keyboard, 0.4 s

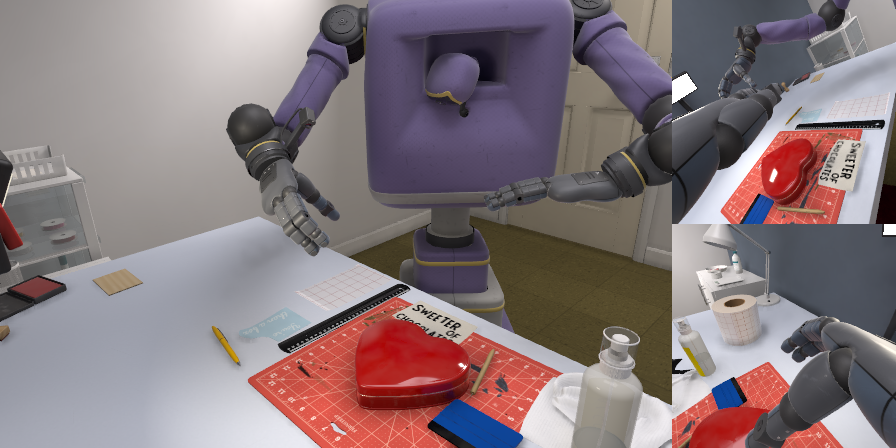R -28 235 598, 66 74 -14, -21 0 -98, 83, tips 17 -11 104, 26 92 107, 7 92 107. L 298 281 670, -33 92 19, 94 34 -1, 26, tips 51 -88 63, 26 -129 85, 7 -129 85. Camera 1231, -2 36 93, 100 5 0

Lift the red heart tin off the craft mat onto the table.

R> f34 L> f34
